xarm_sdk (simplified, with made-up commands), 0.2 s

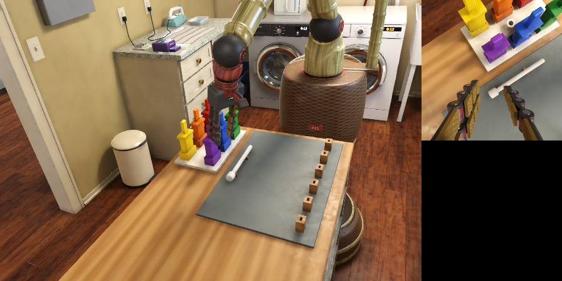R 665 -232 176, -14 -19 -97, -81 58 0, 42. Base. Camera 1490 108 708, -77 -36 -53, -36 93 -10
arm.set_servo_cartesian([665.2, -232.3, 175.9, -179.9, -13.7, -125.8])
arm.set_gripper_position(271)
base.move(0.0, 0.0, 0.0)

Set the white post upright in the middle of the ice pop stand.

arm.set_servo_cartesian([669.8, -225.2, 162.0, -180.0, -15.6, -145.3])
base.move(0.0, 0.2, 0.0)
